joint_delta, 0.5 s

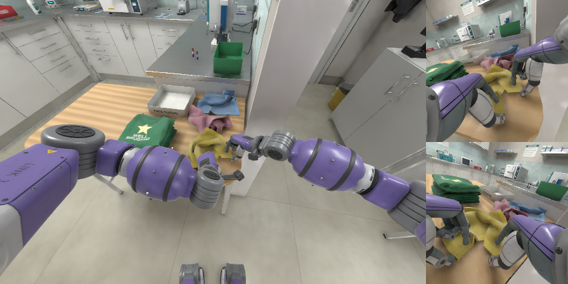R joints 64 48 -65 107 46 -38 39, 484 -70 817, -5 35 -94, 91 41 11, 16, tips 15 25 124, 15 68 125, 6 43 74, -10 41 66. L joints 91 23 -111 119 10 -91 138, 424 -15 817, 22 -28 -93, -92 -37 -10, 15, tips 15 -26 124, 15 -68 126, 6 -43 74, -10 -40 66. Torso joints 435. Base. Head 0 52. Camera 159 0 1311, 62 0 -78, 0 -100 0

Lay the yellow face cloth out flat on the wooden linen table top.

R492504501505493504504484t501516496i502485496m500500495r500500495 L495496499500496493502485t501487497i502515496m500500497r500500497 B500500500
